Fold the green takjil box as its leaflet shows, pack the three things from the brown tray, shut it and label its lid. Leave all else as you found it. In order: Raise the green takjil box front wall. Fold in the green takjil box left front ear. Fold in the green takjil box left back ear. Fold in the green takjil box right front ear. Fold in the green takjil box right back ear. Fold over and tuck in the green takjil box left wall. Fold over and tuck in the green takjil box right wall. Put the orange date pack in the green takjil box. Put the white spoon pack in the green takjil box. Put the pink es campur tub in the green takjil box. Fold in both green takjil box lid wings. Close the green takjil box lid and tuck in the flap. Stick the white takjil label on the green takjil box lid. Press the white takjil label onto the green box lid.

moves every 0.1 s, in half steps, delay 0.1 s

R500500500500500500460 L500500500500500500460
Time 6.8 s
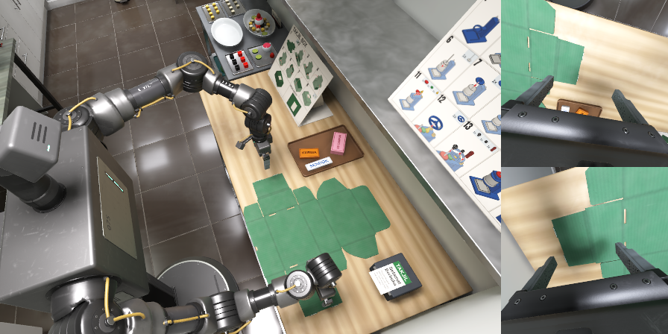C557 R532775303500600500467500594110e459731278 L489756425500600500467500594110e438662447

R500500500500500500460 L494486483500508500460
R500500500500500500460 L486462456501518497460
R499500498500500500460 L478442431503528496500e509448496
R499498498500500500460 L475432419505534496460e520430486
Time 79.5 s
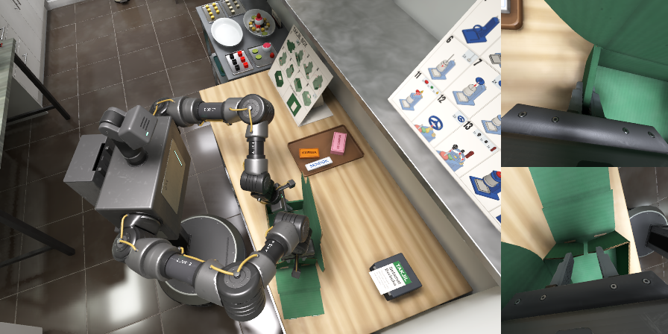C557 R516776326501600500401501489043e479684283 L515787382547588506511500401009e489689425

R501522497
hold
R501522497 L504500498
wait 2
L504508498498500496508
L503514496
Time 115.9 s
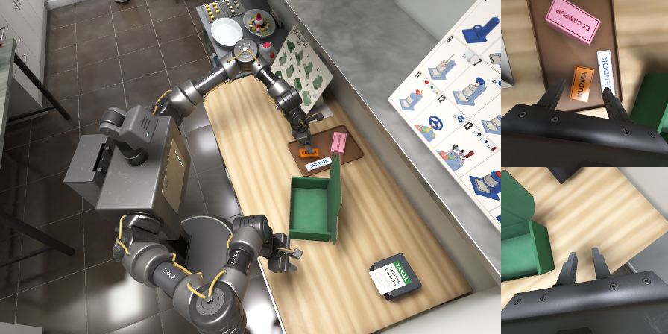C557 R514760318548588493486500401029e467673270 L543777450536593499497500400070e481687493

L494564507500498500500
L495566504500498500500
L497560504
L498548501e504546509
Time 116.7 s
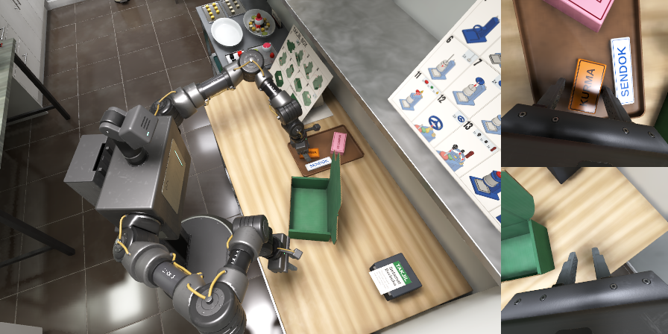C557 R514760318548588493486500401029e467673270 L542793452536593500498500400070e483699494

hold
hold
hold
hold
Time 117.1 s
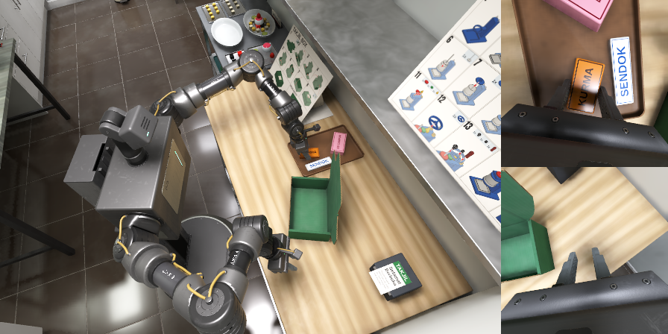C557 R514760318548588493486500401029e467673270 L542793451536593500498500400050e483699494

hold
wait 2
L500486500
L500470500
L500454500
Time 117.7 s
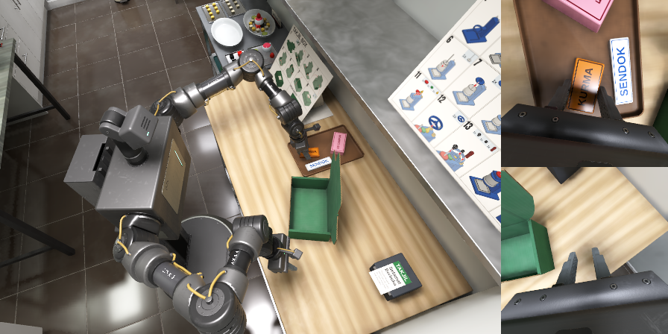C557 R514760318548588493486500401029e467673270 L542791451536593500498500400049e483698495

L497442499
L495420489
L493406475500504500500
L484412443500506500500
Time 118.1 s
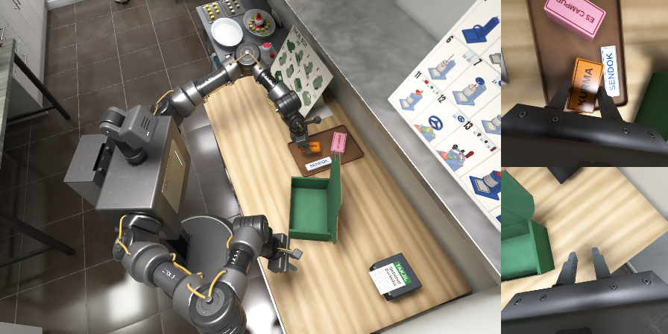C557 R514760318548588493486500401029e467673270 L541775449536593499497500400049e481689495

L476432416500506500500e508446447
L478458391500506500500
L483480380501506502500
L491498376501506502500
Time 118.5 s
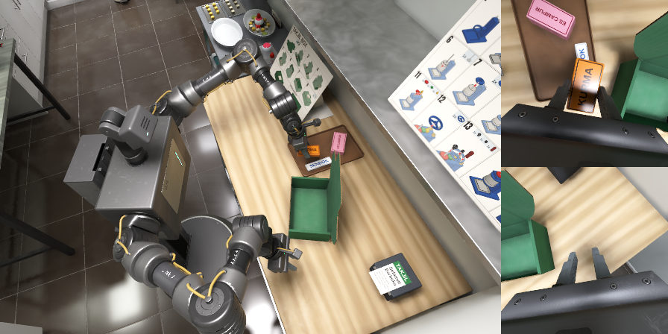C557 R514760318548588493486500401029e467673270 L537766429536593498493500400049e484681481

L495504376500506500500
L495506376500506500500
L493506377498506501500e518502392
L494504375
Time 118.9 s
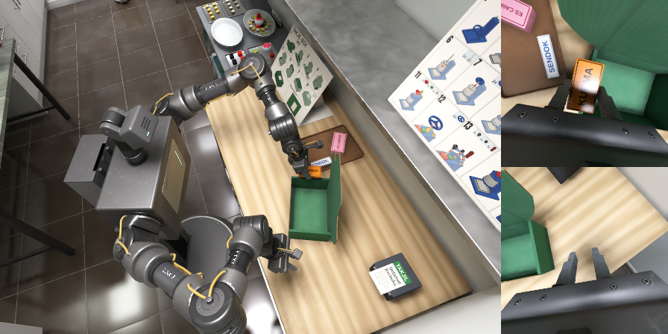C557 R514760318548588493486500401029e467673270 L535767404535594496489500401049e489681460

R500500500 L495504376499504498500
L494506379
L495506385
L496504398
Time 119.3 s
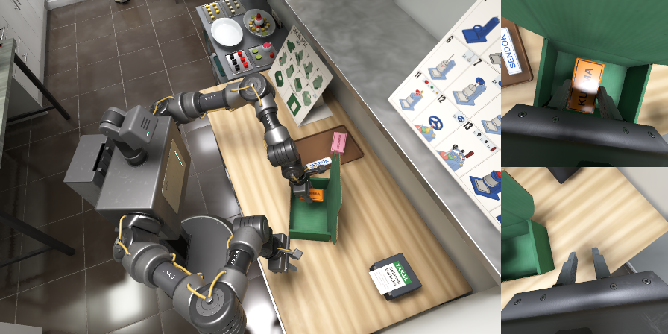C557 R514760318548588493486500401029e467673270 L534768379535593496487500401049e490684436

L497502418
L498500453
hold
hold
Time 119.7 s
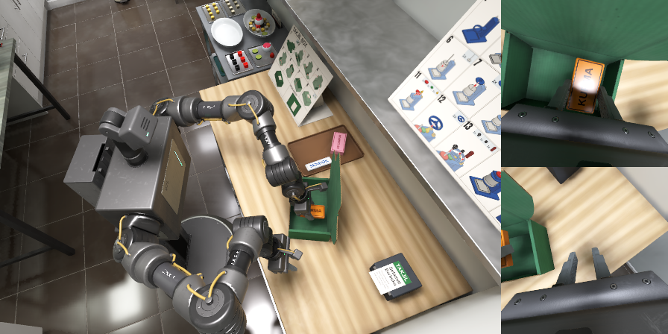C557 R514760318548588493486500401029e467673270 L534768368536593496487500401049e488686425

hold
hold
L499526498
L499552498
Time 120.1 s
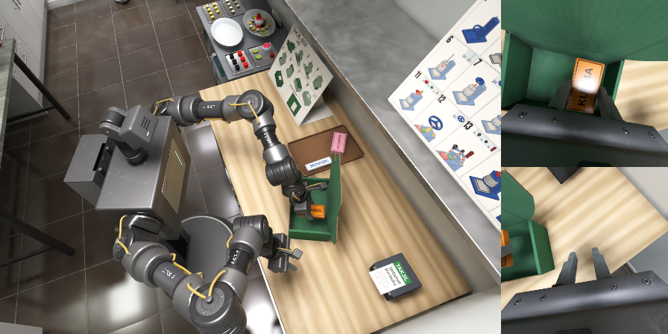C557 R514760318548588493486500401029e467673270 L534770368536593495487500401049e488687425

L500570500
L501570502
L501570502
L500566500e505540491
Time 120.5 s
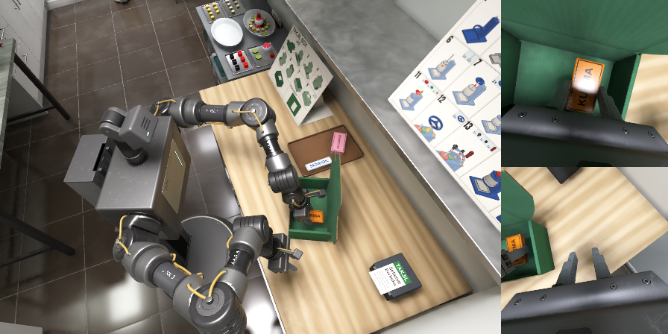C557 R514760318548588493486500401029e467673270 L534784368536593495487500401049e490696424

L500556500
L497542499500500500514
L498522501
hold
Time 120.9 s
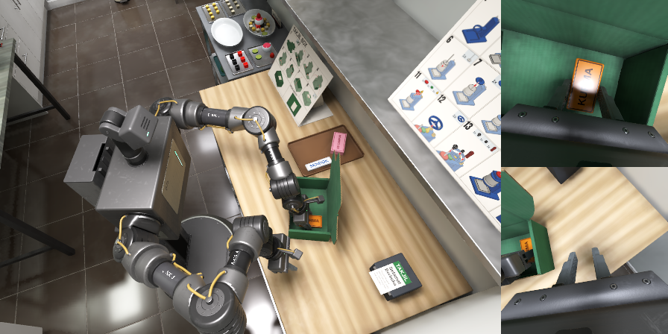C557 R514760318548588493486500401029e467673270 L534793368536593496487500401063e491702423

hold
L500500500
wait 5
L500498500
hold
L498498501
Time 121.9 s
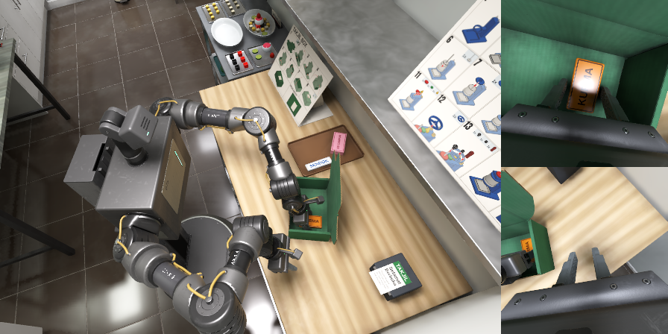C557 R514760318548588493486500401029e467673270 L534793368536593495487500401063e491702423

hold
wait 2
L500456500
L500414500
L500386500
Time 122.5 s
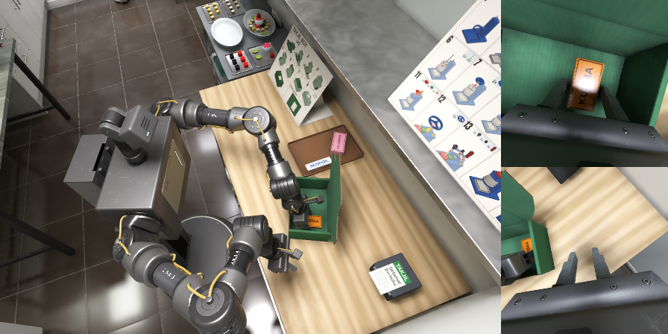C557 R514760318548588493486500401029e467673270 L534788368536593495487500401063e490696424

L497392508500498500486
L502416547500494500500
L505444590500488500500
L506468621499484503500e505462601
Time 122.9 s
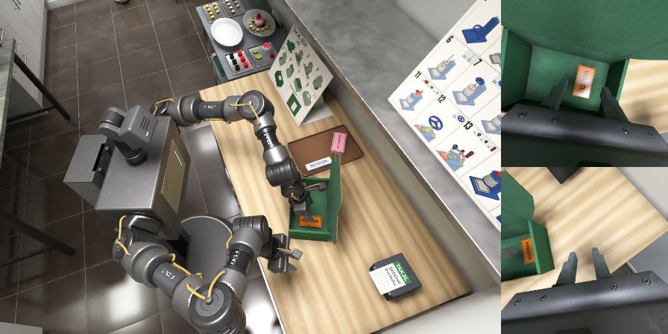C557 R514760318548588493486500401029e467673270 L534768374536593496490500401049e489684434

L506478630499482503500
L505488633501480502500
L503494629501478502500
L506498630500478500500
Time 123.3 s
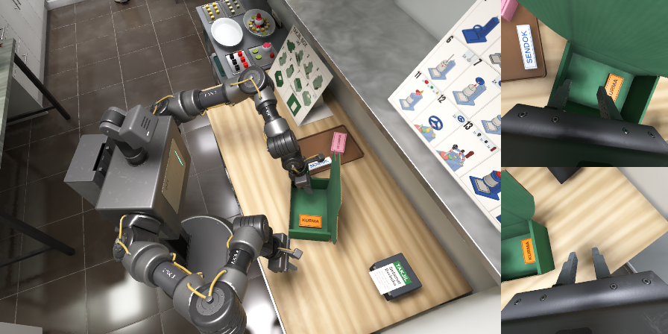C557 R514760318548588493486500401029e467673270 L535764400536593501503500400049e489680455

L507500632500478500500
L509502633502478499500
L520504623503480501500e481502577
L550514593502480499500e494512538
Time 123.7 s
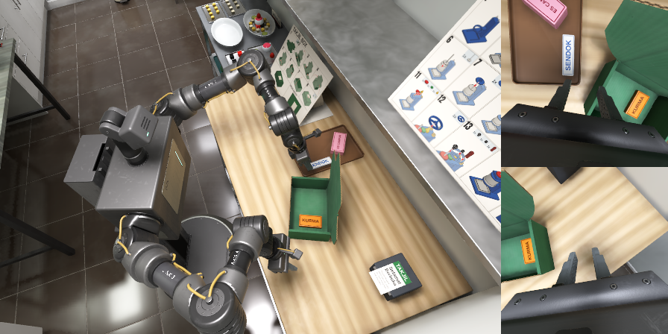C557 R514760318548588493486500401029e467674270 L537764426535593506518500402049e486681475

L576526555500482500500
L566544522500484500500
L537554505502488499500
L513540499
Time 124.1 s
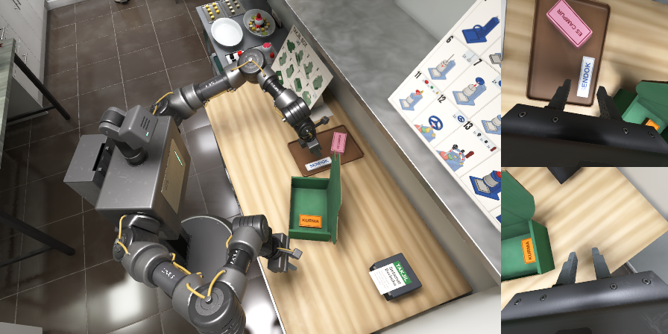C557 R514760318548588493486500401029e467673270 L549771437534594510530500405049e489687473

hold
L499500498
hold
hold
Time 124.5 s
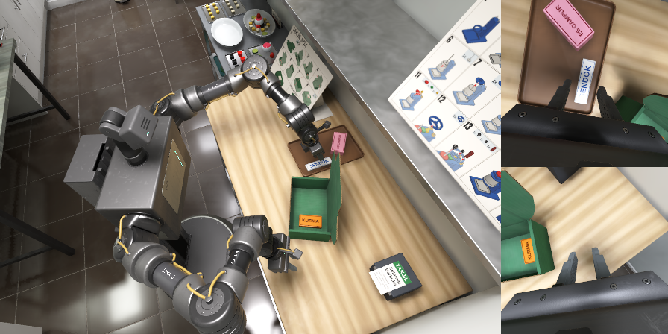C557 R514760318548588493486500401029e467673270 L550774437534593512532500405049e490689472

hold
L500526500
L501552497
L501570497
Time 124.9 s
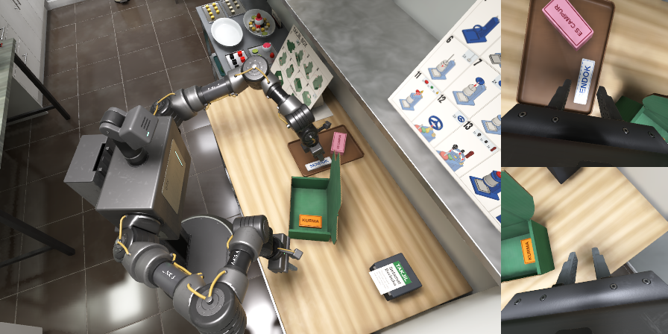C557 R514760318548588493486500401029e467673270 L550777437534593512532500405049e490692472

L504568498
L502562499
L499550498
L499528498
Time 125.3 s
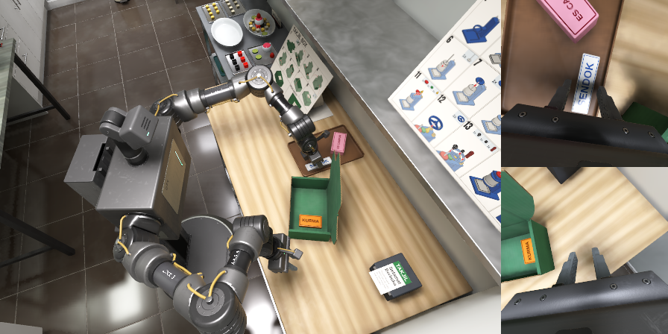C557 R514760318548588493486500401029e467673270 L550791436534593512532500405049e492701471

hold
hold
L500500500500498500482
hold
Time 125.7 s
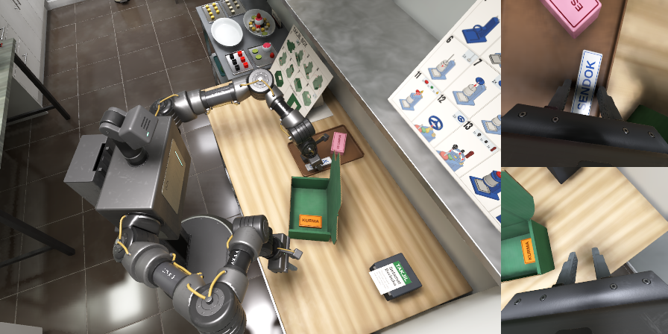C557 R514760318548588493486500401029e467673270 L550793436534593512532500405049e492702470

hold
hold
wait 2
L498486501
L498472501
